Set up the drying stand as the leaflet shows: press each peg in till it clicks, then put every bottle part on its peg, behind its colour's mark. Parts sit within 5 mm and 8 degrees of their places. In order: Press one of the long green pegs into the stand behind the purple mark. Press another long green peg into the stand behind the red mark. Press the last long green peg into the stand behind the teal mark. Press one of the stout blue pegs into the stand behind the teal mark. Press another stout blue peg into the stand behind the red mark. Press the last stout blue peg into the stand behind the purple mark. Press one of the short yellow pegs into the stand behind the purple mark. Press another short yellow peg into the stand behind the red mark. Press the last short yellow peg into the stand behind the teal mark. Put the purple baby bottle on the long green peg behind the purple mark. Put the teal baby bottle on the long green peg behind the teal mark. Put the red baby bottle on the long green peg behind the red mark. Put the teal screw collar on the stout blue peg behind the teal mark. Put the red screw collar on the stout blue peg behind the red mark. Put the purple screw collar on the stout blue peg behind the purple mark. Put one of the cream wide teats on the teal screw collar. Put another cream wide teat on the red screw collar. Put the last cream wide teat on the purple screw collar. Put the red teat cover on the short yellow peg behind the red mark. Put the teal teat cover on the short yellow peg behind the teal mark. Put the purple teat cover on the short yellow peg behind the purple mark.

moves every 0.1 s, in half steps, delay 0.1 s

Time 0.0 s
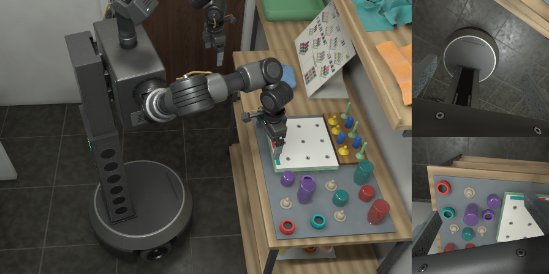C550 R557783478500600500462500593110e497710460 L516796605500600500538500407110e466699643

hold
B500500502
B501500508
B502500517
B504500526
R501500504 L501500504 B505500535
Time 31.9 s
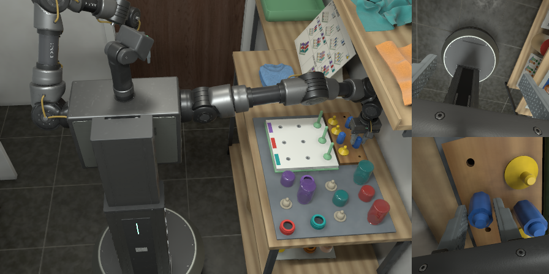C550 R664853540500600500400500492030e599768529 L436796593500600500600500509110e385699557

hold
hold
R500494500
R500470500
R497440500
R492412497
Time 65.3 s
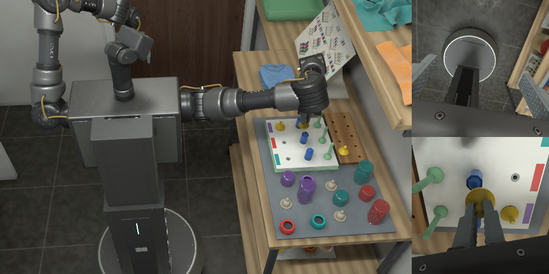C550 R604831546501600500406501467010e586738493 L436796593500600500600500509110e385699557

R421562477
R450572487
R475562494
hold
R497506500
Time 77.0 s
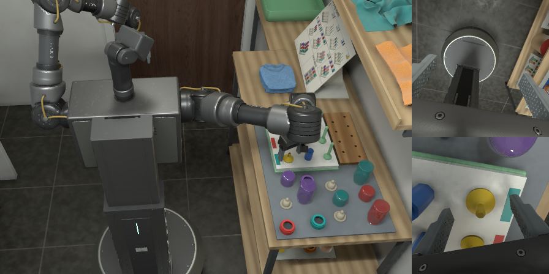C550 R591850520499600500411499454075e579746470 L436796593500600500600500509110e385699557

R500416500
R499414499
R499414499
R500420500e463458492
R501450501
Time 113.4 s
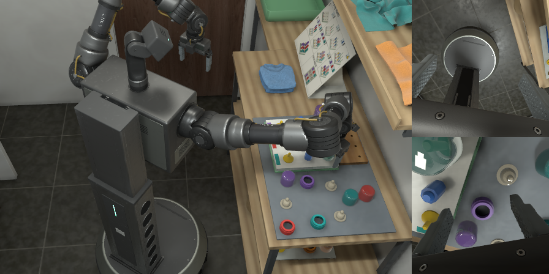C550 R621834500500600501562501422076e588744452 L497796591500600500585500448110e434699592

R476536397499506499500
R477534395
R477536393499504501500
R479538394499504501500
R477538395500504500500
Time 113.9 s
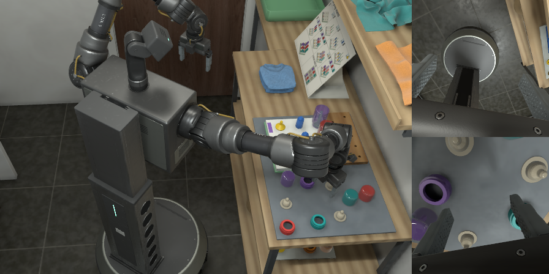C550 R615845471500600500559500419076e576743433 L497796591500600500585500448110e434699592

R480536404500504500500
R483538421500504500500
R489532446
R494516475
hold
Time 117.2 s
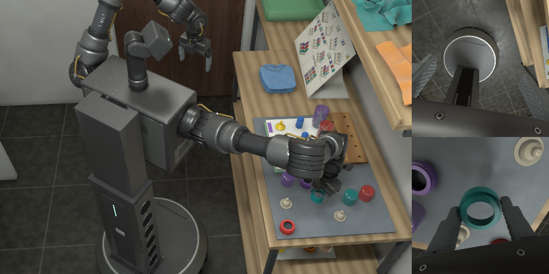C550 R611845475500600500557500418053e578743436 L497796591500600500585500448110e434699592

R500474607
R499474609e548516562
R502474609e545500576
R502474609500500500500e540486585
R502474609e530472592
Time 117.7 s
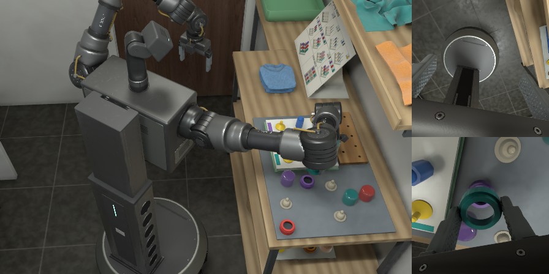C550 R611839500500600500556500417053e588746448 L497796591500600500585500448110e434699592

R500484596
R499504575
R499514547
R500510520
hold
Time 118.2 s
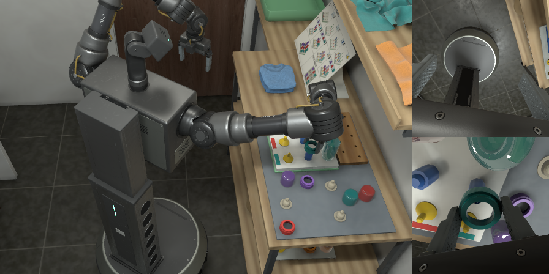C550 R611838521500600499556500417053e593741469 L497796591500600500585500448110e434699592

hold
hold
R501518501
R503538503
R501548501
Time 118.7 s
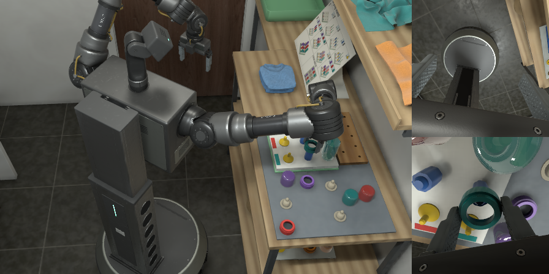C550 R611840522500600500556500417053e594743470 L497796591500600500585500448110e434699592

R500544500
R499542499
R500540500
R499534501
R499526501
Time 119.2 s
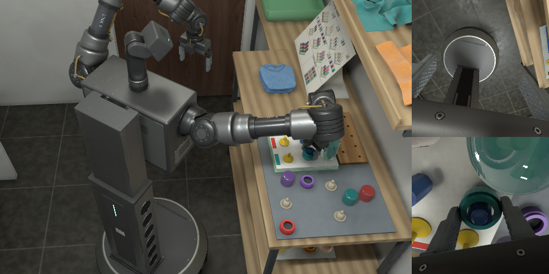C550 R612851521500600500556500417053e597748472 L497796591500600500585500448110e434699592

R500514500
hold
hold
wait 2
R500500500500500500517
hold
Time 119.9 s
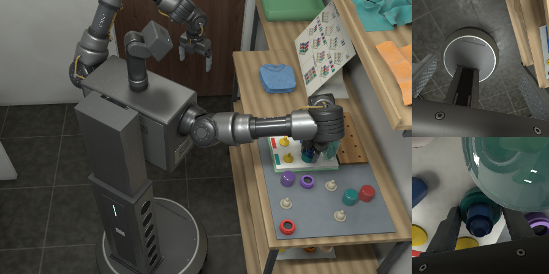C550 R612854522500600500556500417053e598749472 L497796591500600500585500448110e434699592

hold
hold
hold
hold
R499482499
R499452499
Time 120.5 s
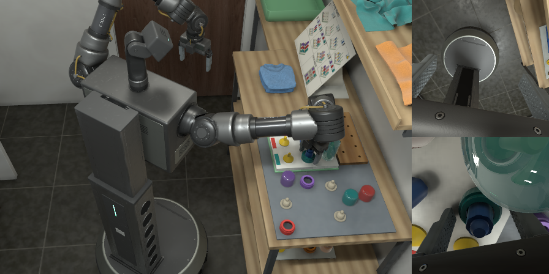C550 R612854521500600500556500417070e597749472 L497796591500600500585500448110e434699592

R494432486
R483430463
R473450434
R466478412e465496411
R462504400e455480418
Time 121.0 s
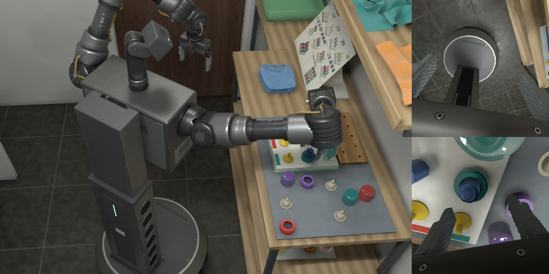C550 R609840515500600501556500417070e593745460 L497796591500600500585500448110e434699592

R459514394e446466427
R455516395e442468431
R456516397
R457518395
R459518394
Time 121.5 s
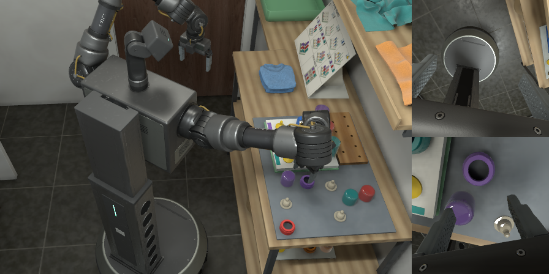C550 R598843486500600501557500418070e576737438 L497796591500600500585500448110e434699592

R459518394
R459516394
R457516395
R457518395
R463524407
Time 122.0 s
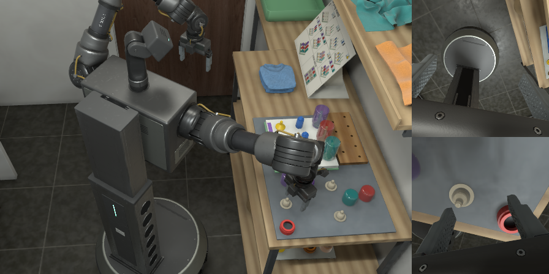C550 R588847462500600501557500418070e562732427 L497796591500600500585500448110e434699592

R472534426
R482534453
R491518480
R499504496
hold
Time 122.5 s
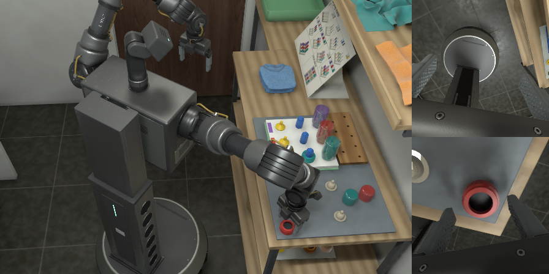C550 R582854445500600501557501418070e555734421 L497796591500600500585500448110e434699592

hold
hold
hold
R503514500
R503528500
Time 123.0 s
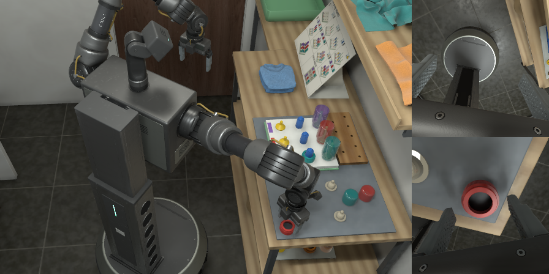C550 R582854445500600500556500417070e555734421 L497796591500600500585500448110e434699592

R501532501
R500526500
R500516500
hold
hold
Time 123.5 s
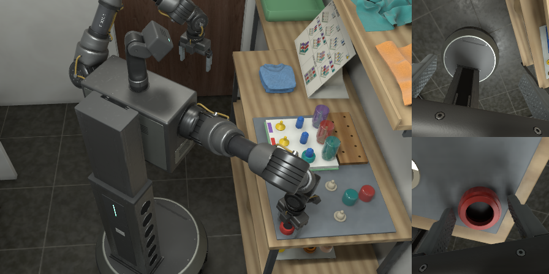C550 R583861445500600500556500417070e559739420 L497796591500600500585500448110e434699592

hold
hold
R500498500500500500478
hold
hold
hold
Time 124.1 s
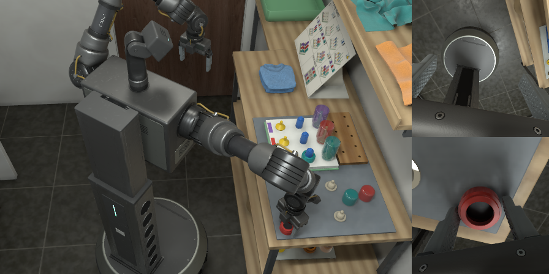C550 R583860446500600500556500417053e559739420 L497796591500600500585500448110e434699592

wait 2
R500486500500500500494
R501462504
R504440518
R510430544
R517438571
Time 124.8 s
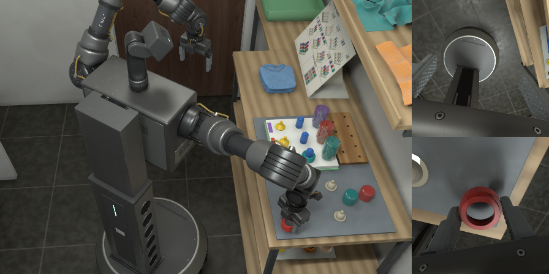C550 R583852448500600500556500417053e555731423 L497796591500600500585500448110e434699592

R524456589
R530472600
R531482605
R531484605500500500500
R528484605
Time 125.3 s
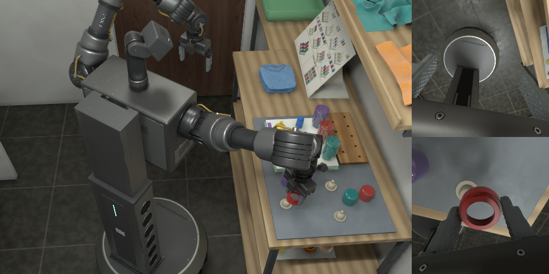C550 R589843469500600500556500417053e565729432 L497796591500600500585500448110e434699592

R528484605
R528484605
R530484606
R530484606
R531484605
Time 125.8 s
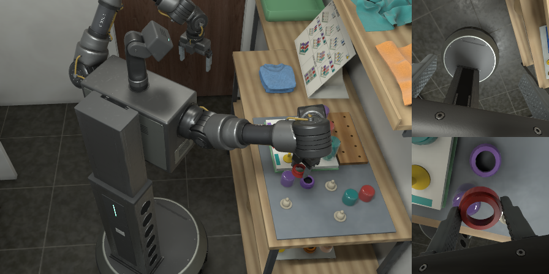C550 R597839496500600499556500417053e581735447 L497796591500600500585500448110e434699592

R530482606
R530482606
R531482607
R530484606
R528486605
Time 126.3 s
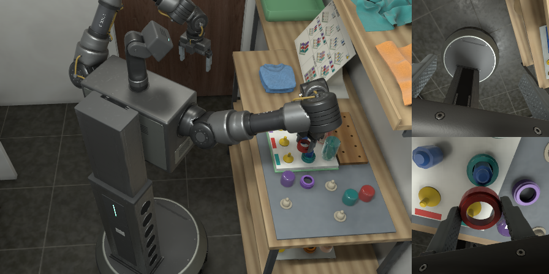C550 R604835522500600499556499417053e590733471 L497796591500600500585500448110e434699592

R524500589
R518522566
R511530537
R506518514
hold
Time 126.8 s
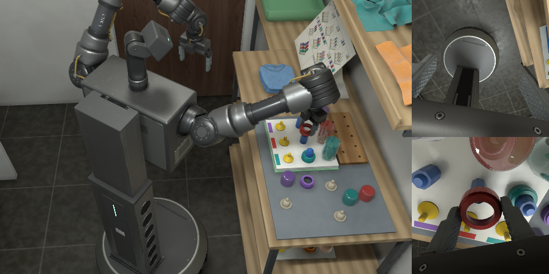C550 R610838542499600499556500417053e592733493 L497796591500600500585500448110e434699592

hold
hold
hold
hold
R501518501
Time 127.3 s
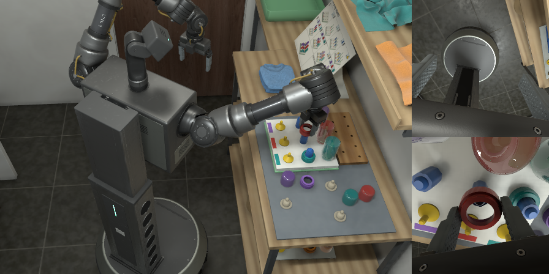C550 R610838542500600500556500417053e592733493 L497796591500600500585500448110e434699592

R501536501
R501546501
R501544501
R499544501
R499542499
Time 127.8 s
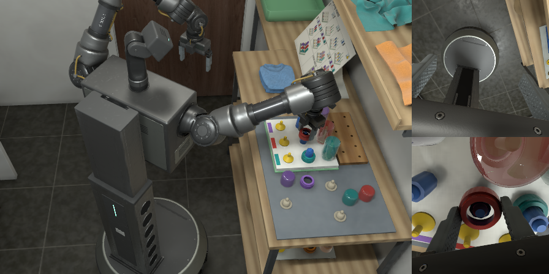C550 R610847543500600500556500417053e595739496 L497796591500600500585500448110e434699592

R499536499
R500526500
R500514500
hold
hold
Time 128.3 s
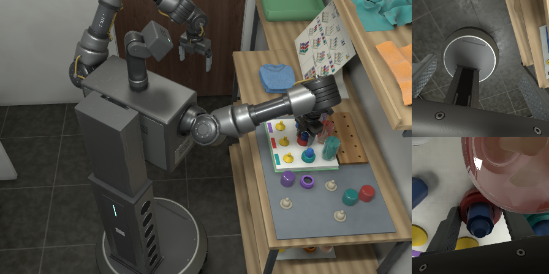C550 R610854543500600500556500417053e597742498 L497796591500600500585500448110e434699592

R499500499500500500517
hold
R500500500
hold
R499494501
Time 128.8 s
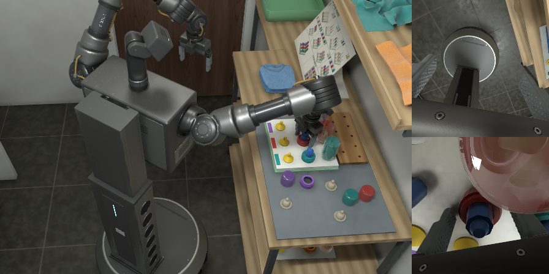C550 R610854543500600500556500417070e597742497 L497796591500600500585500448110e434699592

R499470501
R500442497
R497426483500498500500
R497426463
R497448435500496500500
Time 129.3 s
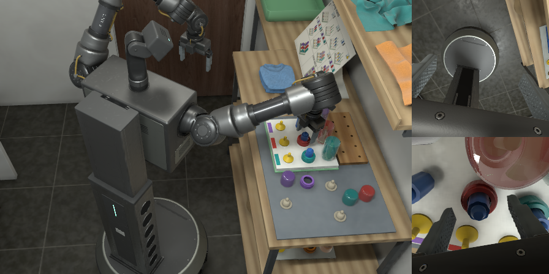C550 R610844542500600500557500418070e594737493 L497796591500600500585500448110e434699592

R496476411499492501500
R494500395497492500500
R496510391499492499500
R494516393500492500500
R493522397499492501500e482524405
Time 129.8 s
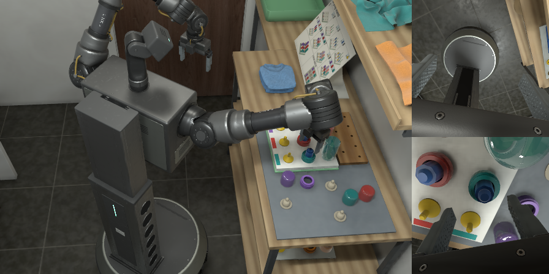C550 R609839517500600500562500421070e590737464 L497796591500600500585500448110e434699592

R491536401497492500500e482524422
R494548412499492499500e484526439
R497562438
R499564465
R500544486
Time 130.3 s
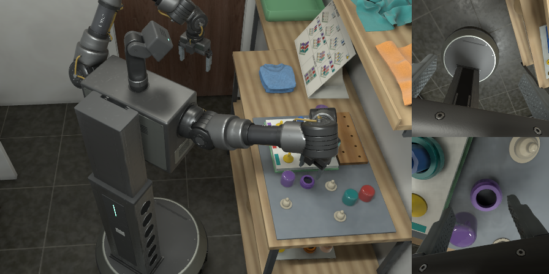C550 R608848497500600500566500425070e587743450 L497796591500600500585500448110e434699592

hold
hold
hold
hold
hold
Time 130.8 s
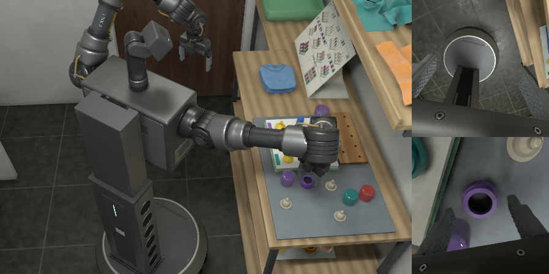C550 R608854495500600500566500425070e589747450 L497796591500600500585500448110e434699592

R501514501
R501528501
R500532500
R500526500
R500516500
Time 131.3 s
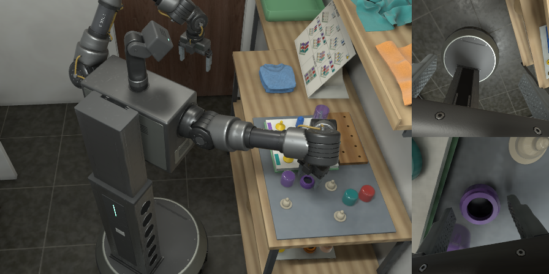C550 R608858495500600500566500425070e590750450 L497796591500600500585500448110e434699592

hold
hold
hold
R500500500500498500478
R500500500
hold
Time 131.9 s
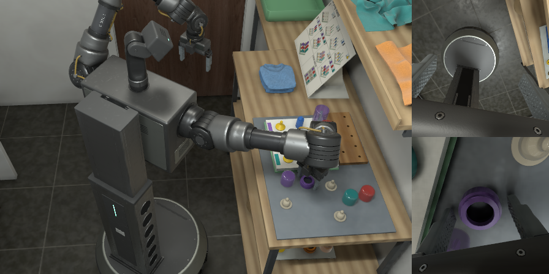C550 R608860495500600500567500426070e591752450 L497796591500600500585500448110e434699592

hold
hold
hold
R500482500
R500454500500500500494
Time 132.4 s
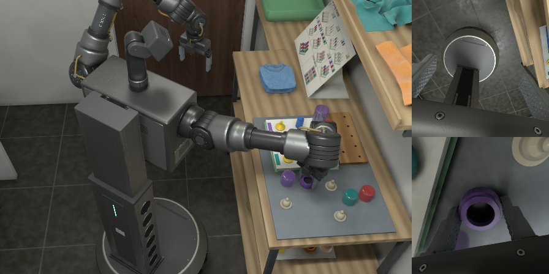C550 R608860495500600500567500426053e591752450 L497796591500600500585500448110e434699592

R499424504
R497404511
R499406533499502501500
R500428565499504501500
R502456595499506501500e518472575
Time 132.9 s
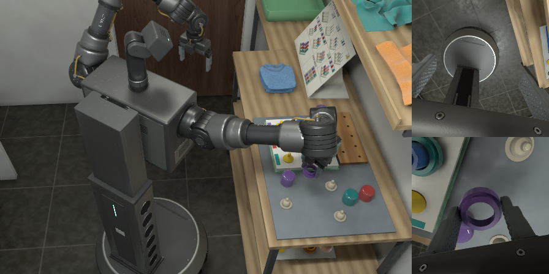C550 R608840500501600500566499425053e586737454 L497796591500600500585500448110e434699592

R504480612500506500500e526476596
R503492619501506501500e524480609
R500496622503506500500
R499498620503506500500
R500498619501508499500
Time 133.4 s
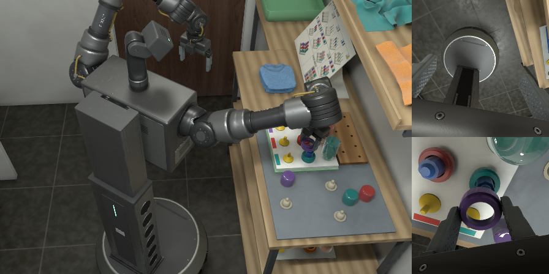C550 R608836525500600499563499422053e591733476 L497796591500600500585500448110e434699592

R503498619500508500500
R503498622503506500500
R502502612503504500500e502520592
R500510593501504499500e504528575
R501512561501504499500
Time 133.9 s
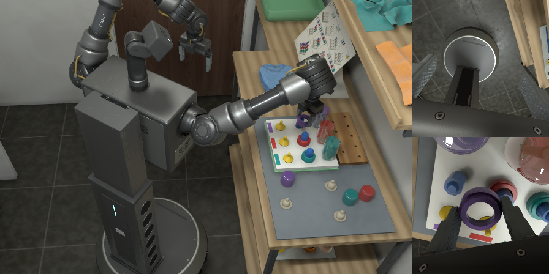C550 R608836558500600499558499418053e591734509 L497796591500600500585500448110e434699592

R501508527
R500500506
hold
hold
R501520501
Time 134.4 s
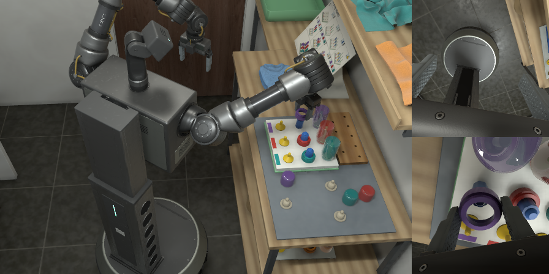C550 R608838564500600500557500418053e591735512 L497796591500600500585500448110e435699592

R503538503
R501548501
R500544500
R500542500
R500540500
